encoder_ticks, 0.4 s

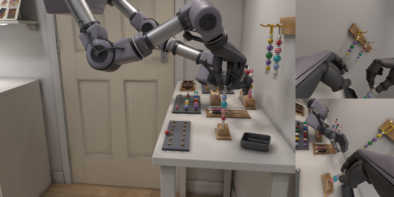R joints 25 15 94 38 -90 -35, 569 -294 160, -1 -1 -100, 74 67 -1, 9, tips 16 34 125, 22 60 126, 5 57 125, -12 43 55, -28 40 51. L joints 42 -17 27 100 -43 -51, 619 -186 142, 0 -98 -19, -95 6 -29, 21, tips 15 -29 125, 22 -65 126, 5 -65 125, -12 -65 122, -32 -65 109. Torso joints 620. Base. Camera 481 -1140 338, -17 95 -25, 99 17 -2
2328,2221,3122,2486,1028,1651,9,16,34,125,22,60,126,5,57,125,-12,43,55,-28,40,51,2525,1849,2355,3189,1557,1469,21,15,-29,125,22,-65,126,5,-65,125,-12,-65,122,-32,-65,109,620,0,0,2048

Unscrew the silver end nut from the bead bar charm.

2267,2057,3179,1991,1110,2140,17,15,31,125,22,63,126,5,63,126,-12,41,64,-28,38,58,2527,1850,2351,3192,1557,1466,20,15,-30,124,22,-65,125,5,-65,125,-13,-65,122,-32,-65,109,620,0,0,2048
